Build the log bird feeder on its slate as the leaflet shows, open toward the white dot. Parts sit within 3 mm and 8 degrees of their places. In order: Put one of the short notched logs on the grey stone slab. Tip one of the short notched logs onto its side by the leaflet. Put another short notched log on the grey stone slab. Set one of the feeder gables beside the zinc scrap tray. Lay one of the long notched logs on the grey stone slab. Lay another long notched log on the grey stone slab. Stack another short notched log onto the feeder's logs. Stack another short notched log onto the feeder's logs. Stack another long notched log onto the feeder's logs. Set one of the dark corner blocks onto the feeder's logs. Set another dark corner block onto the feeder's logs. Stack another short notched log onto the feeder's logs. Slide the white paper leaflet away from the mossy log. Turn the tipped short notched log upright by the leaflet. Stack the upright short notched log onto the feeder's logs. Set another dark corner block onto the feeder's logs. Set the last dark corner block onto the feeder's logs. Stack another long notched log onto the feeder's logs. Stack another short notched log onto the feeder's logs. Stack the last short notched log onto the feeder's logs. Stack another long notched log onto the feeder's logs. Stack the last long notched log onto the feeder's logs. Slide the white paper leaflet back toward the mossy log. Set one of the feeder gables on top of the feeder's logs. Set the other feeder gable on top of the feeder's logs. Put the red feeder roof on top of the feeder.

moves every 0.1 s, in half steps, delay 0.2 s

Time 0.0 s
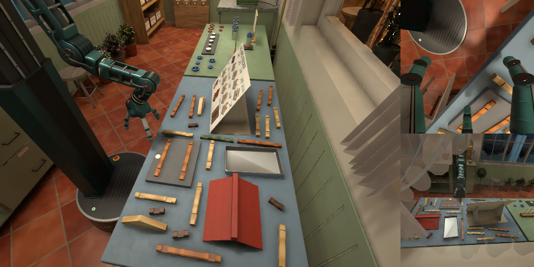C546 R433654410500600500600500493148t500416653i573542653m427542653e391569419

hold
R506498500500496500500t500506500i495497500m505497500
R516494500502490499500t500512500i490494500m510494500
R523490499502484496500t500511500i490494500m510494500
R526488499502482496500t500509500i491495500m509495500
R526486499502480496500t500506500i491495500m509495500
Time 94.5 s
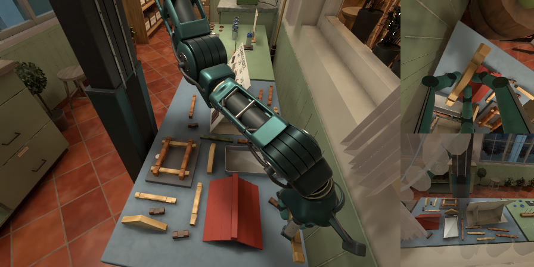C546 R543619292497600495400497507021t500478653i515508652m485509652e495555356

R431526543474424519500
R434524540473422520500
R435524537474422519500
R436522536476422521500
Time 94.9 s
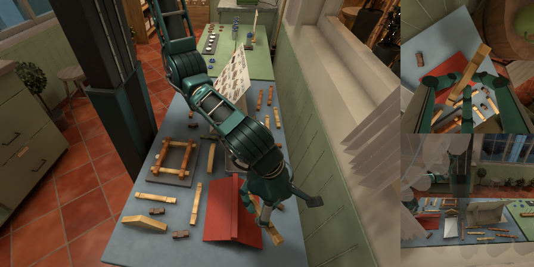C546 R528625300494596472412482457021t500478653i515508652m485509652e485567369

R439520536477422522500
R439520536478422524500
R440520535481424524500
R440518535482424526500
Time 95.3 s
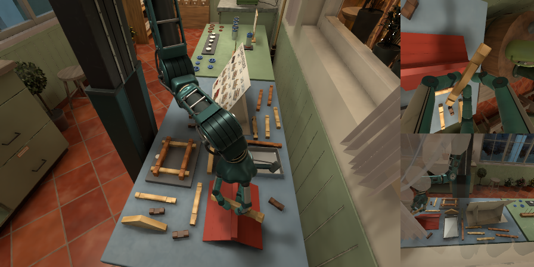C546 R514629307502589454452461422021t500478653i515508652m485509652e478573382

R442516536484422527500
R440516538486422530500
R440516538489422530500
R439514536492422531500
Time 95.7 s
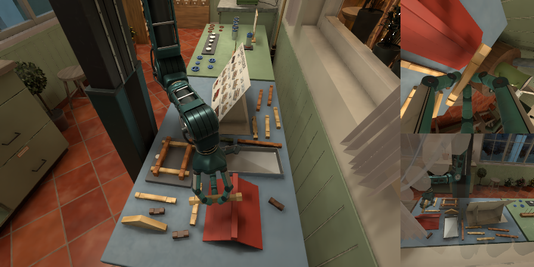C546 R502633315515584448508446416021t500478653i515508652m485509652e472576394

R439514536495422531500
R439512536497422531500
R437512537502422530500
R437512537505422530500
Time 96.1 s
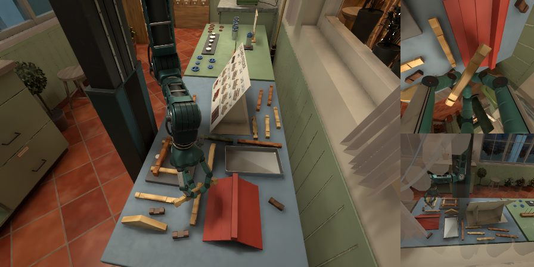C546 R489636323525586455562450440021t500478653i515508652m485509652e469577403

R436512539507422530500
R434512540512422529500
R433510541516422528500
R430512541518424527500
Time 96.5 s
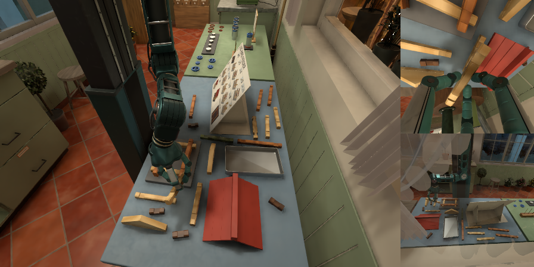C546 R475638331527593474593468484021t500478653i515508652m485509652e467577409

R427512544518426527500
R427512547517432523500
R436510542511446517500
R452508533506462510500
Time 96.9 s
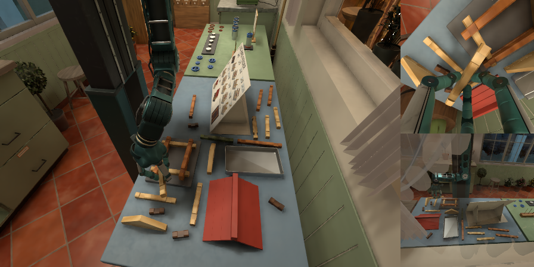C546 R460641341516599499593485534021t500478653i515508652m485509652e468577414

R471504519501478504500
R487502509500490500500
R494502502500496500500
hold
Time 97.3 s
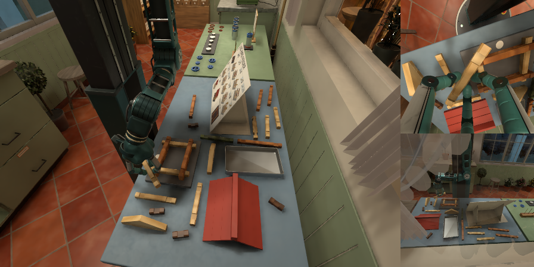C546 R451642347510599506583488555021t500478653i515508652m485509652e470576418

hold
hold
B500500501
B498500506
B496500516
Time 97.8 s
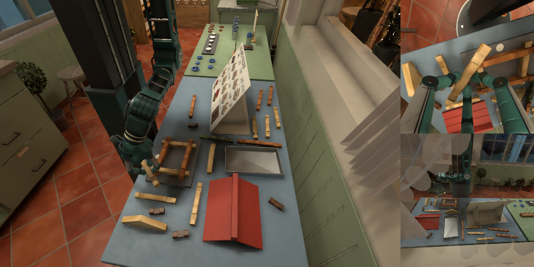C546 R450643347510599507582488556021t500478653i515508652m485509652e470576418

B493500527
B490500537
B487499546
B485499555
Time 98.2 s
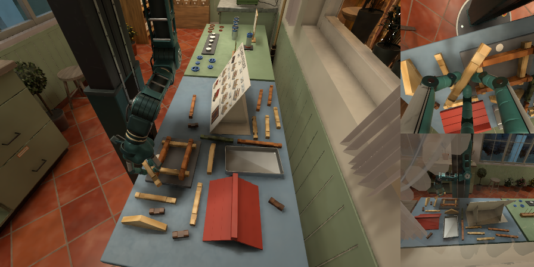C546 R452643348510599507579488560021t500478653i515508652m485509652e466576420

R501498502 B484499561
B482499568
B480499574
B479498578
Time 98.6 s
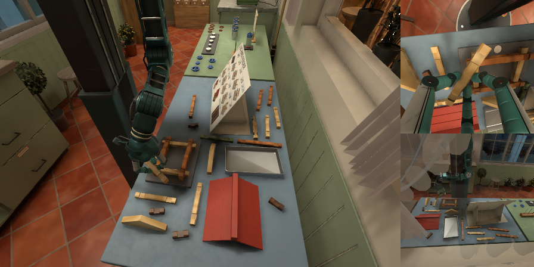C546 R456642350508599508568488572021t500478653i515508652m485509652e457576424

B478498581
B478498582
B477498582
B478498582
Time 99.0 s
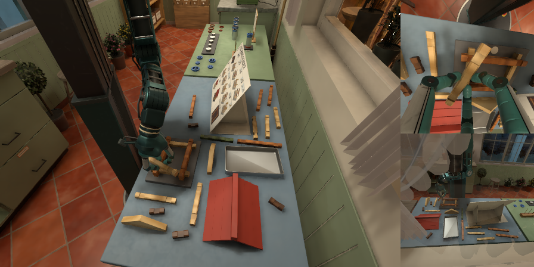C546 R460642354506599510549488586021t500478653i515508652m485509652e445576426

B478498579
B479498576
B481498570
B483499565
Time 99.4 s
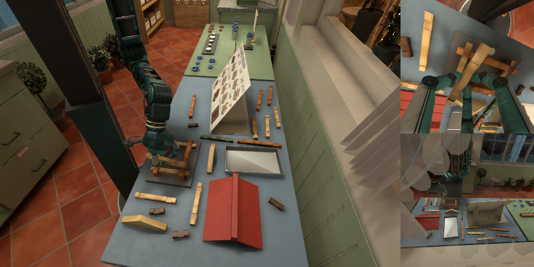C546 R464642359504599511527488595021t500478653i515508652m485509652e432576425

B484499558
B486499552
B489499543
B491499533
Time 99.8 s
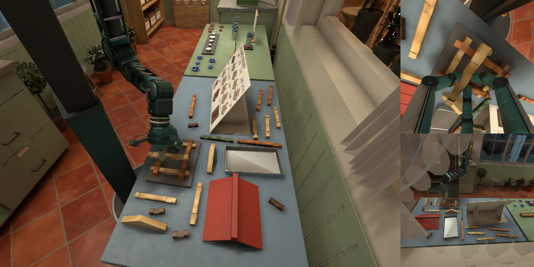C546 R466642363501599512509488599021t500478653i515508652m485509652e422576423

R500500500 B494499523
B497499513
B496499505
B486499501
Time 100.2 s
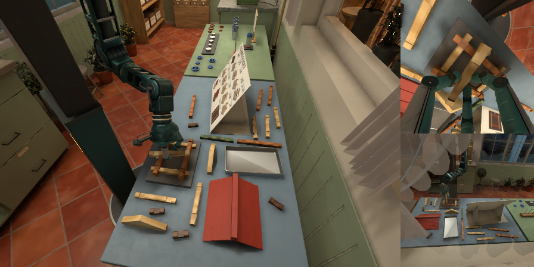C546 R466642365500599512501488599021t500478653i515508652m485509652e419576422

R499500498 B471500499
B456500496
R492500491 B447500496
B444500497
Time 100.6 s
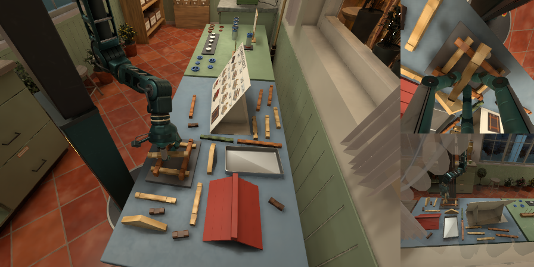C546 R462643361500599511500489599021t500478653i515508652m485509652e411576414

B448500497
B457500497
B471500497
hold
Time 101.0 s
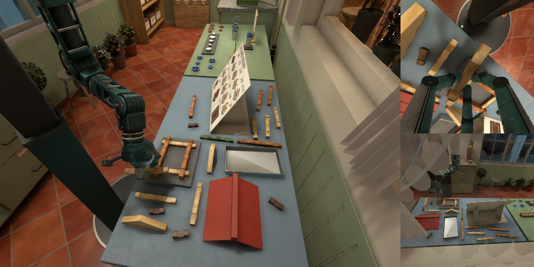C546 R445643343501599513500487599021t500478653i515508652m485509652e396576398

R504500505498500501500 B506500493
B524500486
B539500478
B550499471
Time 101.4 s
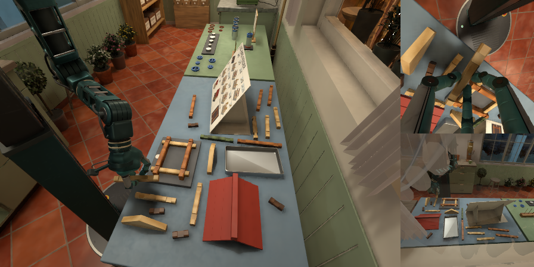C546 R442643340501599512502488599021t500478653i515508652m485509652e398576399

B557499465
B558499463
B552499466
B542499470
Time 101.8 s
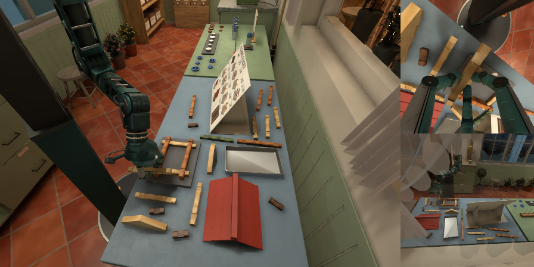C546 R455643350502599512511488599021t500478653i515508652m485509652e417576413

B528500480
B512500492
hold
hold
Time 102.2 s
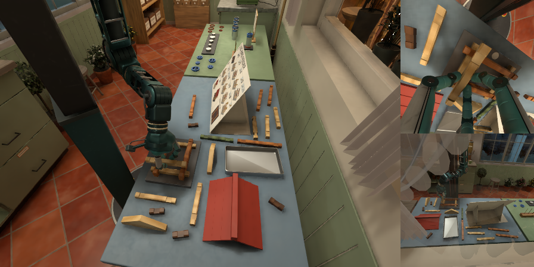C546 R465643356502599511519489598021t500478653i515508652m485509652e428576420

hold
hold
hold
hold
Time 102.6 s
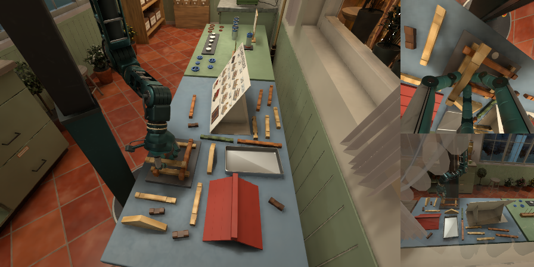C546 R464643356503599512519488598021t500478653i515508652m485509652e428576420

hold
hold
hold
hold
